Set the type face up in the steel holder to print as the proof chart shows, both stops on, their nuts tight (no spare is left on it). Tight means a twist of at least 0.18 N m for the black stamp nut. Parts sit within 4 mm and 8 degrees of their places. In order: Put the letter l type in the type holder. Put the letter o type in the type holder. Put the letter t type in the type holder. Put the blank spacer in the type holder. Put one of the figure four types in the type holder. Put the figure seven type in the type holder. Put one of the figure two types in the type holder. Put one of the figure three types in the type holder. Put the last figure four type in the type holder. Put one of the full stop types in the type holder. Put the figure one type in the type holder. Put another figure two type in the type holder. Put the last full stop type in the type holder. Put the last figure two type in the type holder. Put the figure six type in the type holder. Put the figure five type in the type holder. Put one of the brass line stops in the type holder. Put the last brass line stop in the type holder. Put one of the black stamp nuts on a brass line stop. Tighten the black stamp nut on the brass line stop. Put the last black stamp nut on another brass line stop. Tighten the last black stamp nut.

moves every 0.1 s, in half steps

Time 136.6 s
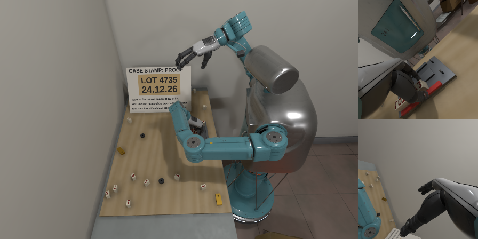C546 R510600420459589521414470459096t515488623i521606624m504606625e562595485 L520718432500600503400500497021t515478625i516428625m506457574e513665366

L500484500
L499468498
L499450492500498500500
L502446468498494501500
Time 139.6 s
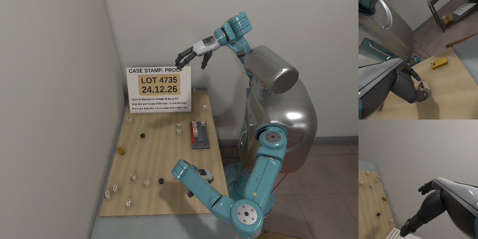C546 R510600420459589521414470459096t515488623i521606624m504606625e562595485 L525720352500600500408500460019t515477625i516429625m506457574e548659296

L500516500
L500508500t500495500i500505500
Lt500495500i500505500
Lt500495500i500505500
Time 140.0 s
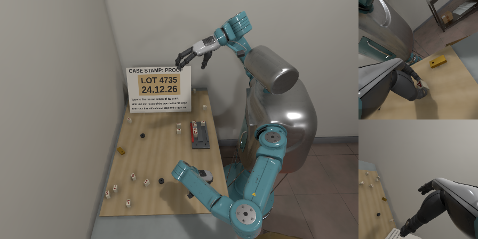C546 R510600420459589521414470459096t515488623i521606624m504606625e562595485 L525721352500600500408500460010t515471625i516434626m506457574e548659296

Lt500500499i500501500
Lt500496498i500505498m500500499
Lt500495498m500500497
Lt500494499i500505499
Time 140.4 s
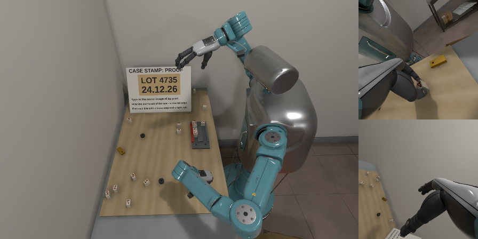C546 R510600420459589521414470459096t515488623i521606624m504606625e562595485 L525721352500600500408500460010t515471624i515436625m506457572e548659296

L500494500m500500497
L500486500m500500497
L501470502m500500497
L501452502
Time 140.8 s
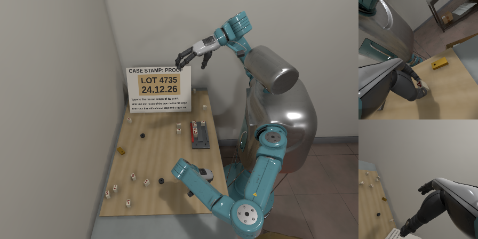C546 R510600420459589521414470459096t515488623i521606624m504606625e562595485 L525717352500600500408500460009t515470624i515435626m506457569e548659296

L506438517499498503500m500500497
L514430542497498505500
L521440573496500508500
L529462598495500510500e447488536
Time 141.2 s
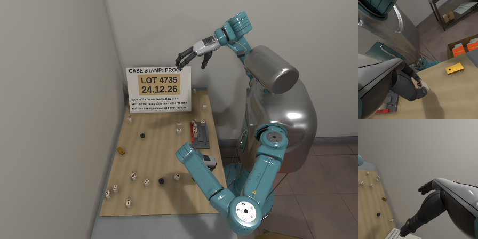C546 R510600420459589521414470459096t515488623i521606624m504606625e562595485 L528704363495600497409494459009t515470624i515435626m507457566e545656297

L533482609495498512500e434490551
L532492607495498512500
L529498596497498509500
L524502581499498509500
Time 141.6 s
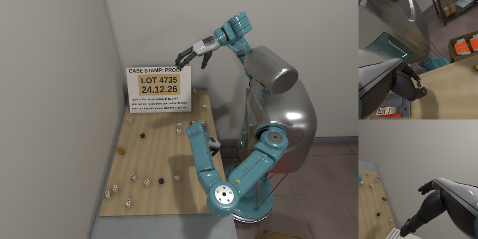C546 R510600420460589521414470459096t515488623i521606624m504606625e562595485 L534702384487599493410485459009t515470624i515435626m507457566e531655310

L517502560500500506500
L513500540499500504500
L507500523
hold
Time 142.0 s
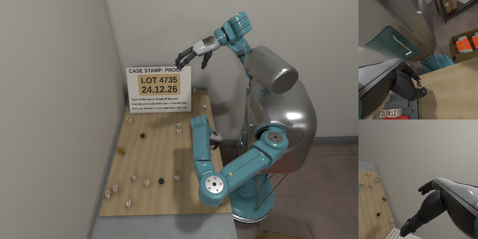C546 R510600420459589521414470459096t515488623i521606624m504606625e562595485 L537702391484598492411482459009t515470624i515435626m507457566e524655318

hold
hold
B501498496
B502494485
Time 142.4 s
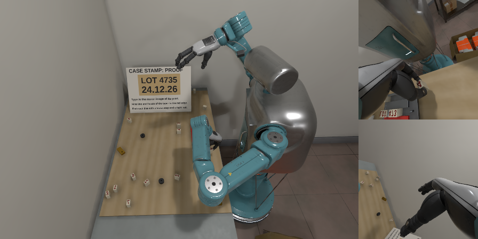C546 R510600421460589521414470459096t515488623i521606624m504606625e562595486 L536702392484598493410483459009t515470624i515435626m507457566e524655319

L499500503 B504489469
B507484453
B509480442
B509477435
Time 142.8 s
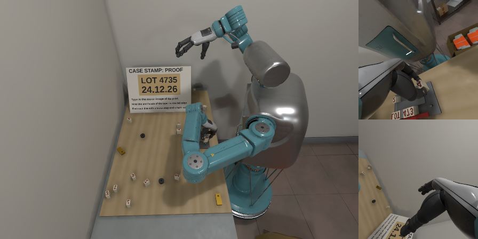C546 R511600446463589527408470473096t515488623i521606624m504606625e571595500 L532703414483598495405483473009t515470624i515435626m507457566e511655339

B509475432
B509476434
B508479440
B507482449
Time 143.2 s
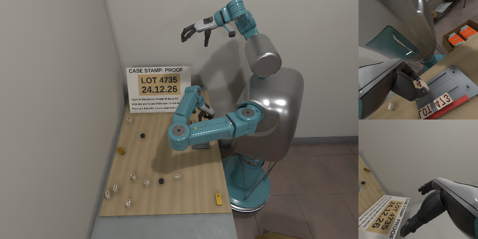C546 R518600478469589533405470491096t515488623i521606624m504606625e588595520 L533703442483598498402483492009t515470624i515435626m507457566e497655374

Lt500496499i501506498m500499500 B505487462
B503492478
hold
hold
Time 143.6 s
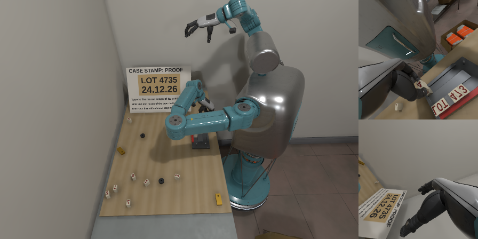C546 R522600487471589535405470497096t515488623i521606624m504606625e595595526 L534702451482598500402482498010t515471624i515436625m507456566e493655388

hold
hold
hold
L503506501
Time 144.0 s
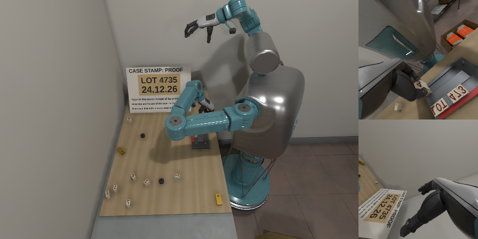C546 R522600487471589535405470497096t515488623i521606624m504606625e595595526 L534703450482598500402482498010t515471624i515436625m507456566e494655388

L503512503
L503522503500502500500
L501530502
L500526500
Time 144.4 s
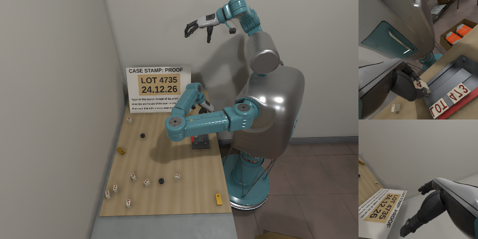C546 R522600487471589535405470497096t515488623i521606624m504606625e595595526 L534708451483598500402483499010t515471624i515436625m507456566e494657389

L500514500
L500506500
hold
hold
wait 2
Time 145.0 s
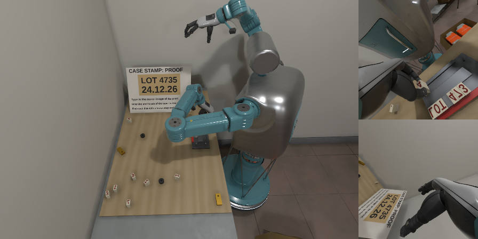C546 R522600487471589535405470497096t515488623i521606624m504606625e595595526 L534709451483598500402483499010t515471624i515436625m507456566e494658388

L498512494
L497524490501498497500
L498530494
L500528500
